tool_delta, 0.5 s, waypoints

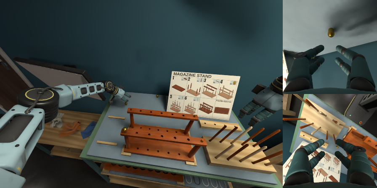R 416 331 241, 0 100 0, -93 0 -38, 27, tips 19 -21 131, 19 22 131, -19 21 131, -19 -21 131. L -112 536 579, 43 79 43, -71 1 70, 28, tips 18 22 131, 19 -22 131, -19 -22 131, -19 22 131. Base. Head 7 41. Camera 1417, 0 66 75, 100 0 0

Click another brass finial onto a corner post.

R500500500500500500499t500499500i500500500m500500500r500500500 L522503527498500500499i500500500m500500500r500499500 B500500500
